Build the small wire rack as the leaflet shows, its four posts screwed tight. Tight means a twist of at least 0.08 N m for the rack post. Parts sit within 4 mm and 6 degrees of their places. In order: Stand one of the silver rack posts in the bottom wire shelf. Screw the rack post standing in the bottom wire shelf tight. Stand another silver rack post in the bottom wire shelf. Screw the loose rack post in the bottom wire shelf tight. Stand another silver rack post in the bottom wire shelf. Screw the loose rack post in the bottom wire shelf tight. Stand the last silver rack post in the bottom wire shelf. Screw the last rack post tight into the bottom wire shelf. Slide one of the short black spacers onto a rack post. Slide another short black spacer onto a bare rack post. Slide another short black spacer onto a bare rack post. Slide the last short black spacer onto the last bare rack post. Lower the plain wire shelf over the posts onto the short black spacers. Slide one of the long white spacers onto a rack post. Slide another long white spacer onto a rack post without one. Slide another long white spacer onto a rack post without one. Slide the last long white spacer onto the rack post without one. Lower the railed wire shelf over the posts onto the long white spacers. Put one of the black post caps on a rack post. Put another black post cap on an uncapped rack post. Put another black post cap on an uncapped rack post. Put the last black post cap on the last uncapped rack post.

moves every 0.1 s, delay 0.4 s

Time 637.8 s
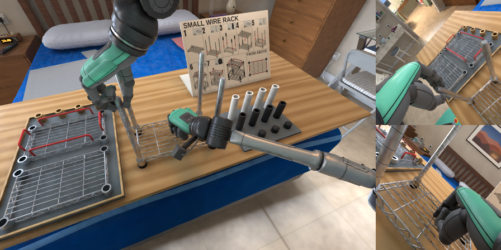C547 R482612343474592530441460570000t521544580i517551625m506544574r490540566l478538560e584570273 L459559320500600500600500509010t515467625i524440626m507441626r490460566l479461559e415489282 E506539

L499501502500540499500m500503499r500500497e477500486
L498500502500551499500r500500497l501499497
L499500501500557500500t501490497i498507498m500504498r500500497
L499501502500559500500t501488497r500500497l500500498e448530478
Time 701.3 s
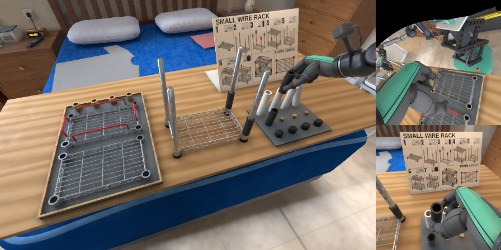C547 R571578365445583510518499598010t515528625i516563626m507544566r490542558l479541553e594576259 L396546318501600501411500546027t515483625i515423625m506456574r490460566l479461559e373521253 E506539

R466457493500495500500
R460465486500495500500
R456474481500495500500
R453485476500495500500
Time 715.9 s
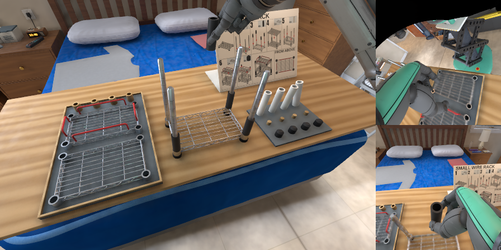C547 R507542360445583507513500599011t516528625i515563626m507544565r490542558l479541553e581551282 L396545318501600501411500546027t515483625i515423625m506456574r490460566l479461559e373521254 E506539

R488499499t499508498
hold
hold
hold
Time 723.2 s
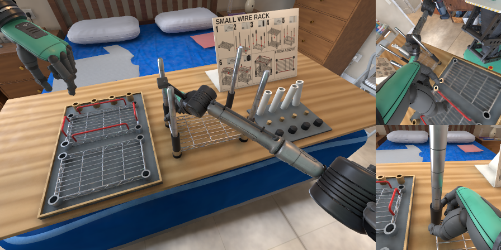C547 R476608361445583507513500599021t516522625i515572626m506544574r490540566l478539559e565575276 L421560334492599491401493515027t515483625i515423625m506456574r490460566l479461559e380538270 E506539

L495521502494481494500e502529488
L491521500494481494500e502528485
L486521499494480494500e502527483
L482522497493480495500e501526481
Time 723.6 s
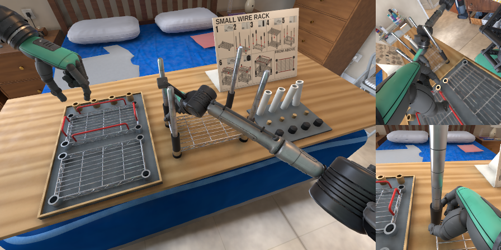C547 R476608361445583507513500599021t516522625i515572626m506544574r490540566l478539559e565575276 L424568336502599485400501494027t515483625i515423625m506456574r490460566l479461559e382550270 E506539

L479522496493479495500e500523480
L477522494493480496500e500521478
L475520493493480496500e500517477
L475520491493481497500e500516478
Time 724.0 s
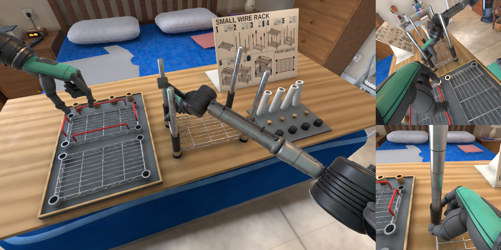C547 R476608361445583507513500599021t516522625i515572626m506544574r490540566l478539559e565575276 L421577336516596479406509467027t515483625i515423625m506456574r490460566l479461559e383562264 E506539

L474518490493482498500e500513478
L474517489493483498500e500511479
L475514489494484499500e500508480
L477513489495486499500e500507482
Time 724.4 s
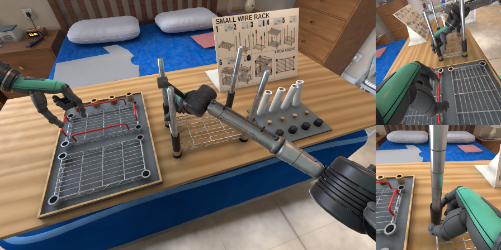C547 R476608361445583507513500599021t516522625i515572626m506544574r490540566l478539559e565575276 L413586334530592475420510440027t515483625i515423625m506456574r490460566l479461559e383570255 E506539

L479511489496488500500e500506484
L482509490496490500500
L485507492497492500500
L489505494498495500500
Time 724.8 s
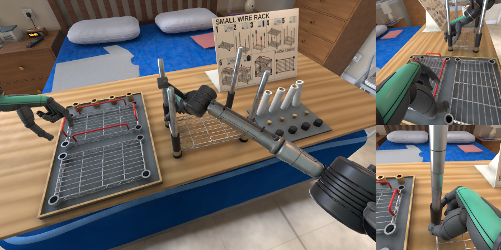C547 R476608361445583507513500599021t516522625i515572626m506544574r490540566l478539559e565575276 L402593330539589475438506422027t515483625i515423625m506456574r490460566l479461559e383575246 E506539

L493503496498497500500
L497501498499498500500
hold
L500500500
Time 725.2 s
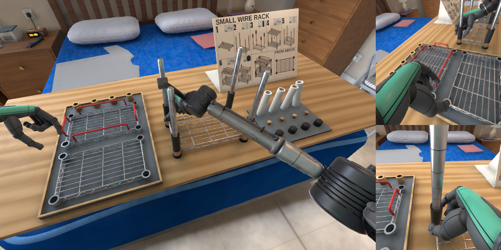C547 R476608361445583507513500599021t516522625i515572626m506544574r490540566l478539559e565575276 L395597326544587477451502413027t515483625i515423625m506456574r490460566l479461559e383577240 E506539

hold
hold
hold
hold
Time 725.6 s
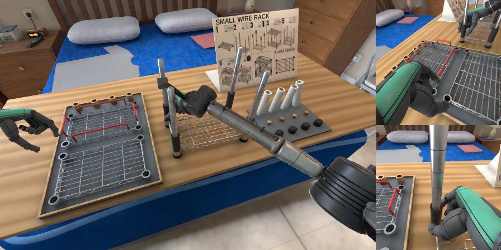C547 R476608361445583507513500599021t516522625i515572626m506544574r490540566l478539559e565575276 L393598325545586477454500411027t515483625i515423625m506456574r490460566l479461559e383578239 E506539

L500499499
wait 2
L500499500
hold
R502499500t500499500i500501500 L500501500
R509496499t500496500i500505500 L501507500
R519493497 L501515500
R530489491500501501500 L501518500500500501500
R538487485500502502500 L500516500
R541485475500504503500 L500509500
R541485468501505503500e545502473
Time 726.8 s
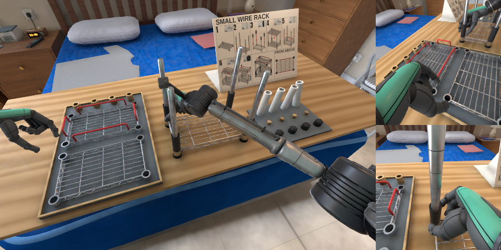C547 R478607361445583507513500599023t516521625i515573626m506544574r490540566l478539559e566575276 L393599325545586477454500411027t515483625i515423625m506456574r490460566l479461559e383578239 E506539

R537487460501506504500e544501469
R531489455501506504500
R518492449500506504500
R506494446501507504500
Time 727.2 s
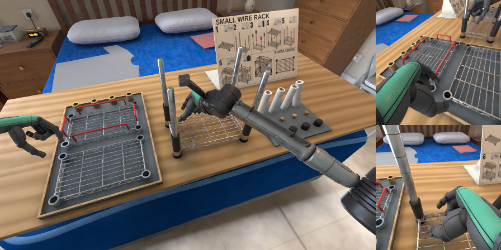C547 R492602355443582510516500599027t515518625i515577626m506544574r490540566l478539559e579576270 L393605325544587477454500411027t515483625i515423625m506456574r490460566l479461559e384579238 E506539

R493498445501507504500
R484502446501506504500e500514479
R474506450500506504500e489519485
R466509455500506504500e477526490
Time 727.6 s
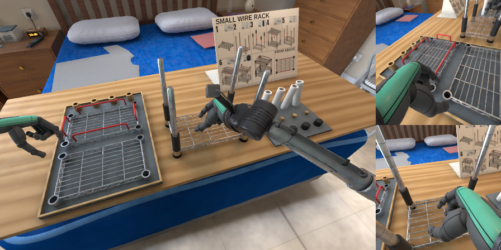C547 R504597338441579516525499597027t515518625i515577626m506544574r490540566l478539559e595577256 L393605325544587477454500411027t515483625i515423625m506456574r490460566l479461559e384579238 E506539

R458513465501507504500e464531494
R454517474501507504500e457530497
R454517483501506504500e455525499
R458516489501505503500e459519500
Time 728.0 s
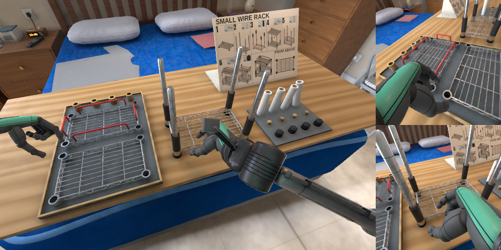C547 R499598317438575523534499594027t515518625i515577626m506544574r490540566l478539559e596583247 L393605325544587477454500411027t515483625i515423625m506456574r490460566l479461559e384579238 E506539

R467512493501503502500
R477508496501502502500
R489505498500501501500
hold
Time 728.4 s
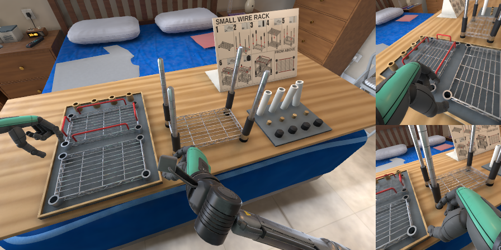C547 R482603306437571530543500590027t515518625i515577626m506544574r490540566l478539559e580595245 L393605325544587477454500411027t515483625i515423625m506456574r490460566l479461559e384579238 E506539

hold
R500499500
R499500500i500499500 L501501499t500499500i500501500
R495505501 L503507498
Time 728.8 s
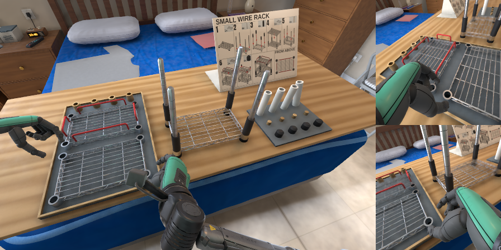C547 R471607304436569533546500589027t515518625i515577626m506544574r490540566l478539559e570599245 L393605325544587477454500411027t515483625i515423625m506456574r490460566l479461559e384579238 E506539

R491512503500501500500 L506514497499501500500
R487518505 L509521496
R485521506500501500500 L510524496500501499500
R486518506 L510521496
R490514504e492500503 L507516497
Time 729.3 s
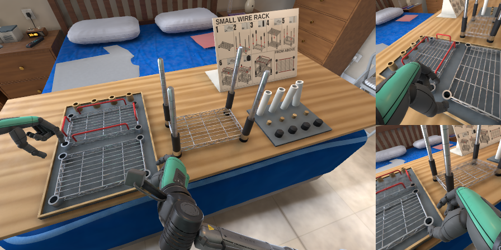C547 R470608304436569533546500589027t515518625i515576626m506544574r490540566l478539559e569599245 L393606325544587477454500411026t515482625i515424625m506456574r490460566l479461559e384580238 E506539

R495507502 L504508498
hold
R500500500t499500499
Rt499503499i500495499 Lt500497500i500502500
